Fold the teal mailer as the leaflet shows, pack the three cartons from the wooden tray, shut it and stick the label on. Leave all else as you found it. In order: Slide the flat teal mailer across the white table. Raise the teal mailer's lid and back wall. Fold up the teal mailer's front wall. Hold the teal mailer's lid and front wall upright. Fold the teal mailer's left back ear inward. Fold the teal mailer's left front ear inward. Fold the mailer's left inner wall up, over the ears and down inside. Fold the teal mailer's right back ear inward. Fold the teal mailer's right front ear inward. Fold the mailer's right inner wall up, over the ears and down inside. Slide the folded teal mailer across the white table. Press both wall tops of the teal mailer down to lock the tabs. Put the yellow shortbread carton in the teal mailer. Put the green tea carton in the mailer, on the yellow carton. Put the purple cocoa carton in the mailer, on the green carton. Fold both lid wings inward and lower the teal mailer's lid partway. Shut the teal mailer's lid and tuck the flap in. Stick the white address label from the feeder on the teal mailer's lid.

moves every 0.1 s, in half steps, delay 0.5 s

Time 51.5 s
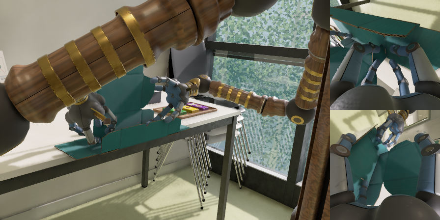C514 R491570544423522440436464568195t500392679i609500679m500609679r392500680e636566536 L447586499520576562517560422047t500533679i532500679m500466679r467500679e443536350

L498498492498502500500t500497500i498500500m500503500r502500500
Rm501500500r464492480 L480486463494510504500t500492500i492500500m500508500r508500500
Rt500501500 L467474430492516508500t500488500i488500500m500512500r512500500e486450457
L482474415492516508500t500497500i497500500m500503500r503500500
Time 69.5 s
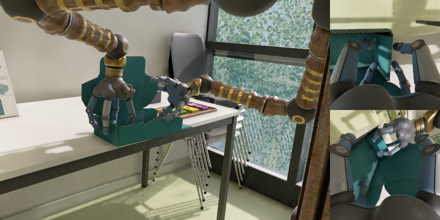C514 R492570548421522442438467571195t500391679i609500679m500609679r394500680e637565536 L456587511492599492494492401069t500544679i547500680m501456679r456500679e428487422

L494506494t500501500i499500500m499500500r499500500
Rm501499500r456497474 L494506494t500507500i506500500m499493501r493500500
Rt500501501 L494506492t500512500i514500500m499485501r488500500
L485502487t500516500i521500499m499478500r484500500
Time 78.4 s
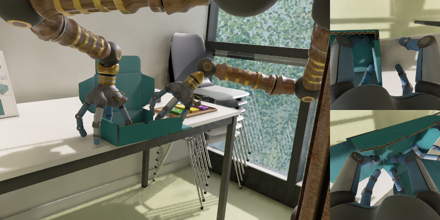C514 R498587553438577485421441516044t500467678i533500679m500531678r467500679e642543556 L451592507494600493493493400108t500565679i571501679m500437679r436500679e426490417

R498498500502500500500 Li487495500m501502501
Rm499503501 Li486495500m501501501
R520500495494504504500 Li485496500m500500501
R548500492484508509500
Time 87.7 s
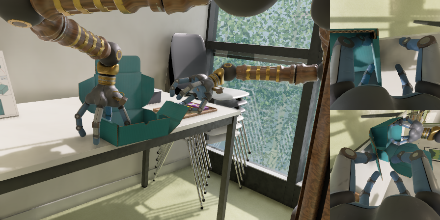C514 R516569565423543452437436544076t500449677i544500676m500544676r455500676e664527558 L450592507493600494494493400109t500565679i564500679m500436679r436500679e426489417

R464486462485502531500t500506499i495500499m500495499r506500499e465580448 Lm497496502
R460494462485502531500t500499502i509500502m500509502r491500502e455580444 Li517506502
R469510473487494525500t500496503e446560465
R486532491489484515500i509500502r491500502e440532495 Li517506501
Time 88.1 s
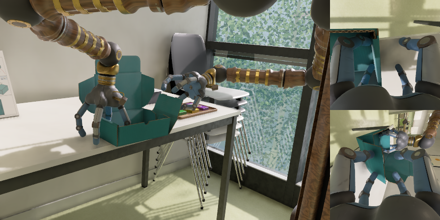C514 R510563557423524441442435549076t500449678i545500677m500545677r455500677e658541552 L450592507493600494494493400109t500565679i564500679m500436679r436500679e426489417

R498544504494484506500t500496502e450512510 Lm496496501
R506546508500490500500t500495502e472504507
R506546504508496492500t500493501e492494510 Lm496495501
R498548496515500481500t500493501e505478522
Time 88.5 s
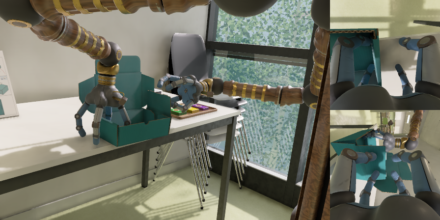C514 R502560549420500440458429557071t500453678i544500677m500544677r456500677e650556542 L450592507493600494494493400109t500565679i564499679m500436679r436500679e426489417

R496534496521502475500e516460535
R498510496525500473500e522442547 Li515505502
R498492496525500471500t500501500e523428555 Lm497495502
R496488496525500471500t500503499e517420559 Li511503503
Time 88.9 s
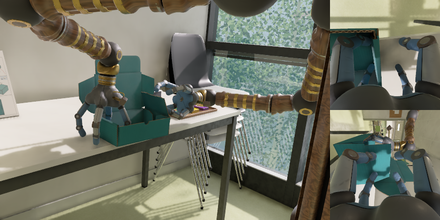C514 R503569550426495433455429555077t500453679i550500679m500550678r451500678e643557544 L450592507493600494494494400109t500565679i564500678m500437679r436500679e426489417

R496490494525500471500e507414560 Li508503503
R494490492525500471500m500500501e499408560 Li505502502m498495501
R492492492525500471500e489404561 Li502501502
R492492492525500471500e479398559 Li499500502m499495501
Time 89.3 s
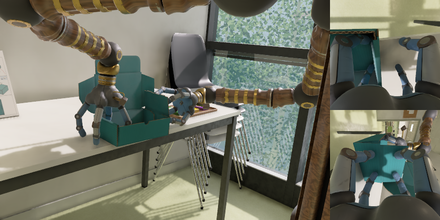C514 R502575550427519434443430544083t500447680i550500679m500550678r451500678e648546553 L450592507493600494494493400110t500565679i570502678m499435679r436500679e426489417

R492492492525500471500t500502500i498500500m499498500r502500500e467394556 Li498499501
R492494492525500471500t500506499i492500498m499492498r508500498e456390552 Li496498501m500495501
R492496490525498471500t500510497i485500496m499485496r514500496e446392547 Li494498501
R490494491525498471500t500514496i480500494m500480494r519500494e434390541 Li492497501m501495501
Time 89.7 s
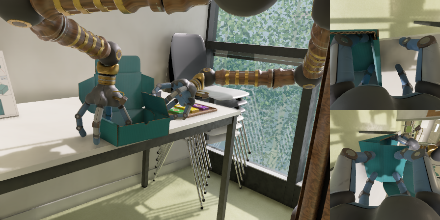C514 R502574549434545441429437531081t500450679i550500679m500550679r451500678e648526566 L451591507494600493494493400110t500565679i575503680m498435679r436500679e426490417

R490496491525500471500t500505499i493500499m500493499r507500499e426392534 Li491497501
R489496489525500471500t500494503i511500504m500511504r491500504e419396526 Li489496501m503496502
R489498489525500471500i517500506m500518506r487500505e411406516 Li487496501
R487498489523500471500t500496502i516500506m500516506r492500503e404414509 Li486495500m504496502e509500524
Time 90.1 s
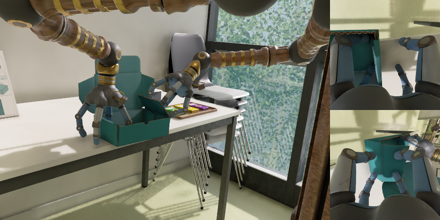C514 R501573548445569452417448521072t500454678i545500678m500546678r455500677e640502577 L451592507494600493494493400110t500565679i574503679m498435679r436500679e426489417

R488498491523500471500t500499501i512500504m500512504r497500501 Li485495500
R489502489525498469500t500501500i506500502m500506502r500500501 Li486496500m504496502
R487510489525498471500i499500500m500499500 Li488496500m505496502
R488530491525500471500i496500499m500496499r501500500 Li490497500
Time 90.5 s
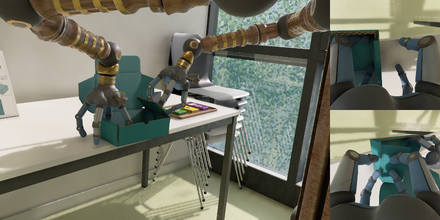C514 R500573547462586466408464512061t500458678i538500676m500538676r461500677e623480582 L451592507494600493494493400110t500565679i573503679m497435678r436500679e426490416

R488538495523500473500i495500499m500495499e393482481 Lm505496502
R488536499519500479500i495501499m500495499e409494480 Lm505497501
R490534502515500481500i495501499m500496499e425502482 Li493498500m506497501
R492534504513500483500i496501499
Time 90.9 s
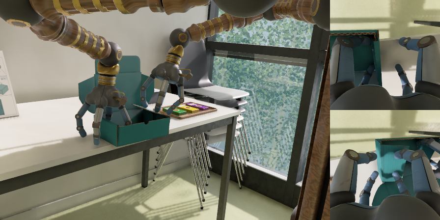C514 R498573546481597483402482507075t500456679i550500681m500550681r456500679e602465580 L451592507493600494494493400111t500565679i564500679m498435679r436500679e426489417

R498534506513500485500i497500499 Li494499501
R506534508515500485500i498500499
R508522506511500489500 Lm506498502
R504510504 Lm507498502
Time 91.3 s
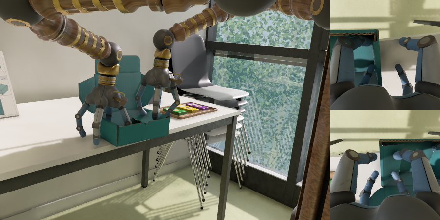C514 R496581545498600498400498505069t500456679i546500680m500545679r456500679e583462576 L451592507493600494494494400111t500565679i563499679m498434679r436500679e426489416

R502502502i499499500 Li494499501
Li494500501
hold
R504504504500500498500i499498500 L498518494
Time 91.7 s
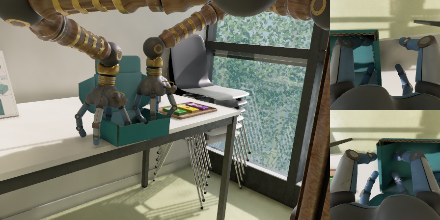C514 R496588547509599508401509505068t500456679i543501678m500543679r457500679e573464573 L451592507493600494494494400111t500565679i564499678m499434679r436500679e426489416

R510508509m499500500 L494510492
R515512513i500498500 L492502492
R515512515e508504504 L490494492494500506500i494501500
R517508515 L492492492m501501500
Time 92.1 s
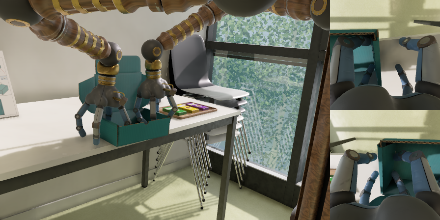C514 R497588548510599509401509506067t500456679i543501678m500543679r457500679e573464573 L450592507493600494494494400110t500565679i564500679m500435679r436500679e426489416

R517504513 L490494491i496504499m498502499
R517502511i496496500 L489498489m498503499
R517504511m496498500 L487500487m497504499
R517504511i494494499m495497499 L483500485498500502500i493507499m496505499
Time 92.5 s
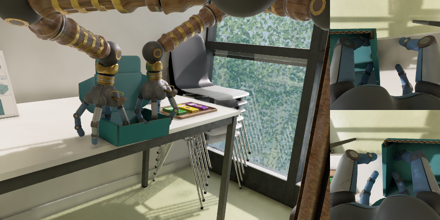C514 R498590550510599509401510506068t500456679i545501679m501544679r457500679e575465573 L449591506491599493495492400113t500565679i563496680m505432680r436500679e426488416

R519504513i493493499 L481500485i492508499m495506499
R505504526m494495499 L474500499i491508498m491507499
R484502543i491491498m493494499e486512497 L461500524i490509498m489508499
R473504555i489490497m491493498e476514493 L450500538i488514498m488510499
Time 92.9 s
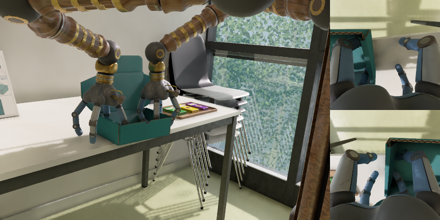C514 R501590552510599508401509505070t500456679i547503680m503546679r457500679e578465574 L448590505491599492495491401114t500565679i567493680m507431680r436500679e426487416

R469504560i488490497m491492498e476518493 L446500541i488515499m487511499
R469504560i488489497m490491498e476524493 L446500541i488516498m490511499
R469502560i487488496m489491497e472524491 L446498541i487513498m489511499
R476502541i486487496m489490497 L464498532i487514498m488511499
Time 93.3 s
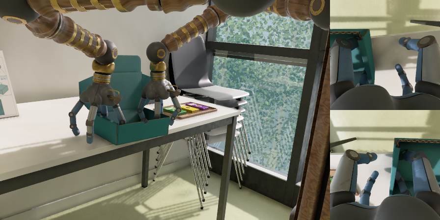C514 R499590556510599508401509505072t500456679i549504680m504548680r457500679e578465575 L444590507491599492495491401115t500565679i568492679m508430679r436500679e426488417

R483502515i485487495m488490497 L489498519i487515498m487511499
R486498495i486487495m489490497 L506496510i487516498m487511499
R485496487i488490496 L515494511t500499500i491512499m488507499r501500500
R487482485 L525484517t500493500i500501501m498499501r506500500e513490529
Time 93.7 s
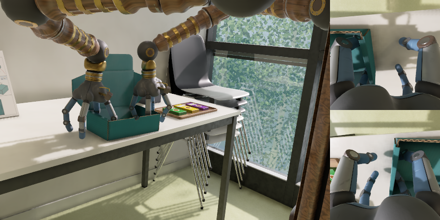C514 R489590566510599507401509505072t500456679i548504680m504547679r457500679e573469573 L434590518491599492495491401112t500565679i567495679m507433678r436500679e429489424

R487464481i495495499m496498500e484480491 L537468522t500488500i505495501m504495501r512500500
R491464482i501501500m505504502 L535466520t500487500i506493501r512500500
R498482490i508508503m508506502 Lt500487500r513500500
Ri509509503 L504498500t500499500i497499500m501503500r502500500
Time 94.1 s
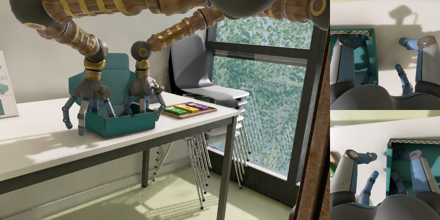C514 R485590566510599508401510506064t500456679i538494677m494539677r457500679e569470571 L435590522491599491495491401104t500565679i559506678m496441678r436500679e431489429

Ri507506502m504503501 Lt500493497i482500497m501518497r512500496
Ri504503501 Lt500496500i498500500m500502500r503500500
Li497500500m500503500r504500500
Rm500501500 Lt500499501i496500501m500504501
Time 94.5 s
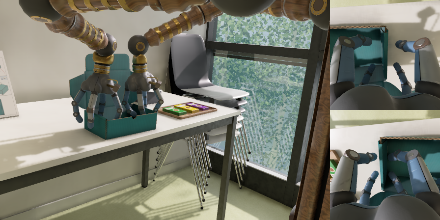C514 R483585563511599509401510506064t500456679i536493676m496540678r457500679e567466570 L441585526490599491495490401093t500550679i564500679m499437679r449500679e433486433

R502496498 L502496498i489500500m500511500
Li489500501m500511501
Lt500489496i488500496m500512496r515500495
Lt500499500i499500500m500501500r501500500
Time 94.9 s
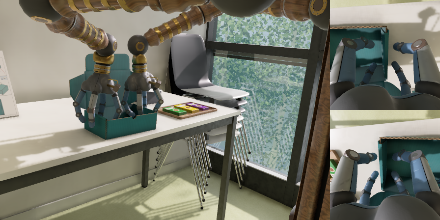C514 R483585563511599509401510506067t500456679i543500679m500543679r457500679e567466570 L441585526490599491495490401081t500544679i556500678m500444678r455500678e432486433

Lt500499500i496500499m500504499r502500500
R502492500 L502492498t500506502i502500502m500498502r493500503
R500462504 L502462500500498500500
R502436508500498500500 L500436502
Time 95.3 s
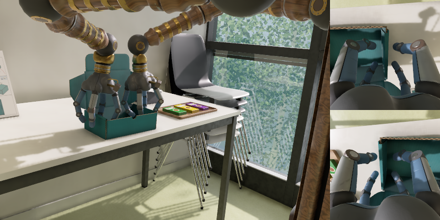C514 R483585563511599509401510506068t500456679i543500679m500544679r457500679e568466570 L441585526490599491495490401065t500541678i544500678m500456678r459500677e432486433

R509432514e514468501 L492432496
R515448519e514472501 L483448487
R523472525e520484505 L473472479
R527496525500500500500 L471496477
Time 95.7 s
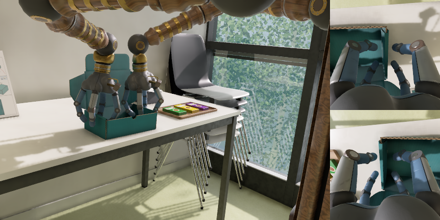C514 R483582564511599509401510506068t500456679i543500679m500544679r457500679e568464570 L441581526490599491495490401066t500543679i543500678m500457678r458500679e432484433

R519514515 L481514483
R506520504 L496520494
R502520498 L502520498e504510510
R502516498 L502518498
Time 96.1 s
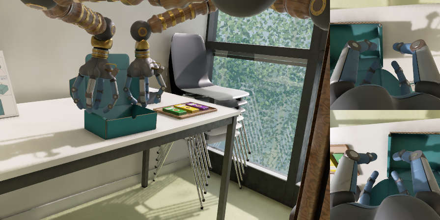C514 R486570568510599509401510505068t500456679i543500679m500544679r457500679e573457571 L437570524490599491496491401067t500544679i544500679m500457679r457500679e430478429

R502522500 L500522498i501499501m501498501
R502528500i502501501m502501501 L498528498
R502534502i503502502m503502502e486518499 L498534496i502498502
R504538502i504503503m504503503e482516497 L498538496i503497503m503497502
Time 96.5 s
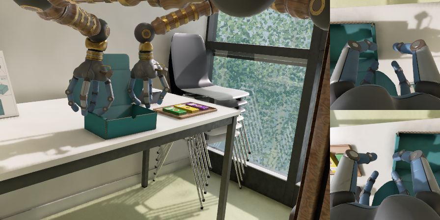C514 R488573570510599509401510505067t500456679i542499678m499543678r457500679e576459573 L435573522490599491496491401067t500544679i543501678m499458678r457500679e429480427

Ri505504504e484518497 L496536496i504496503m504496503
Rm505505504 L496536494m505495504
R506534504i507505505m507506504 Li505494504m505494504
Ri507506505m507507505 Li506494505m506493504
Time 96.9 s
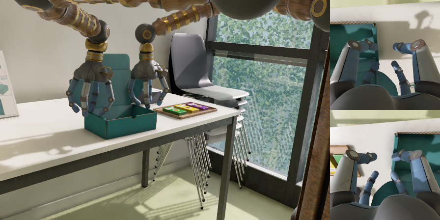C514 R487574570508599508400508504066t500456679i541498676m497541677r457500679e576461573 L436574523491599493496492400066t500544679i542502677m498459677r457500679e430481427

Ri508507506m508508505 Li506493505m506493505
Ri508508506 Li507493505m507492505
R506536502i509508506m508509505 Li507492505
Ri510508505m509510505 Li508492505m508491505
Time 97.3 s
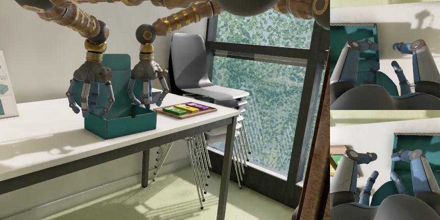C514 R487575570507599508400507504065t500456679i541497676m497540677r457500679e576461573 L436575523492599494495493400065t500544679i541503676m497459677r457500679e429481427

Ri510509505 Li508491506m508490505
R506528502i511510505m509511505 L498526496
R506510500m509511505 L498504496i509490505m508489504
R508484502m509511504 L496476490m508490504
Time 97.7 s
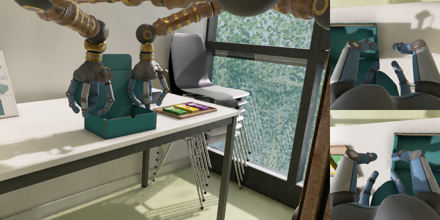C514 R487574570507599507400507504065t500456679i541497678m498541678r457500679e576462573 L436574523492600494495493400065t500544679i542503677m498459677r457500679e429481427

R514456501i509508503e502462494 L491442482496498506500
R528436509i502501500m501505500e518452497 L489422475500504504500t500494500i488504498m497511498r506500500
R545434520i494495497m494495497e534456502 L491434472502516498500t500489500i479507497m494521497r511500500
R556456533i493493497m493493497 L491460476504526492500t500488500i485506497m494521497r512500500
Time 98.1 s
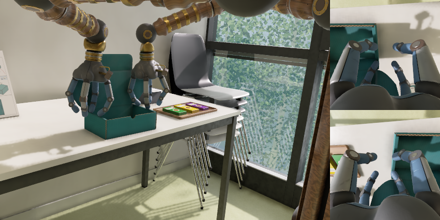C514 R488574571508599507400508505067t500456679i544500680m501543680r457500679e576461573 L435573522492599492496492400068t500544679i544500680m502456680r457500679e429481427

R560478549i494495498m495494498 L487474483505530488500t500490500i489503498m497510498r511500500
R565492557i497498499e555496511 L483482483505532488500t500495500i494501499m499506499r506500500e486504465
R567494557m499498499e555494509 L485482485508532490500t500498499i494500498m500506498r504500498e488504467
R569490555t500495500i505499499m499504499r494500500e554496507 L487480483509532490500t500493497i488500495m500512495r510500495e488506465
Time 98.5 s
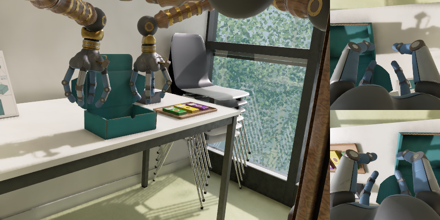C514 R493563574510599509401509505074t500456679i550505681m506550681r457500679e582451574 L432561518491599493491492401059t500538679i539497681m503459681r461500679e427473421

R569488555t500489500i511499500m499510500r489500500e554496505 L487480479509530490500t500499500i499500500m500501500r501500500
R563490561498498502500t500485500i515500500m500515500r485500500e550508508 L485480481510530492500i503500501m500497501
R551494570496498504500e546516508 L485480483510532492500
R546498576494498504500e540526508 L487480483510532492500m500497501
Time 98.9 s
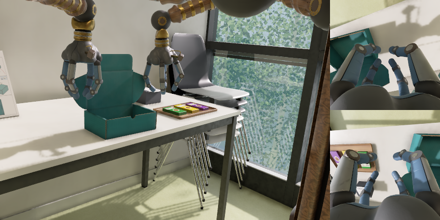C514 R506559586510599509401510505069t500456679i544501679m501544679r457500679e596448576 L430556515498600499467499406037t500529679i528500679m500472679r471500679e424472411

R544498578494496506500e536530508 L487482481512530491500
R544498576494496506500e534530506 L487482481512530491500
R544496576496496506500e528532507 L485480481512532493500
R544496576496496506500e522528505 L485478481514532493500
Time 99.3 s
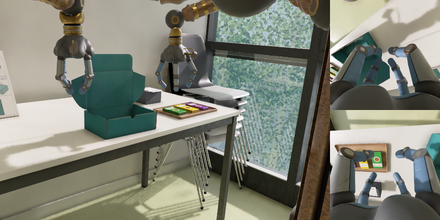C514 R519557600508599508400508503096t500442679i558500679m500557679r443500679e609447578 L427551511506600506445508417035t500527679i527500678m500473678r473500679e422473402

R544496576496498506500e516532505 L487480481514530493500
R533498556496498506500e508530506 L489486485512522495500
R515498525
R504498504 L500498496502502500500
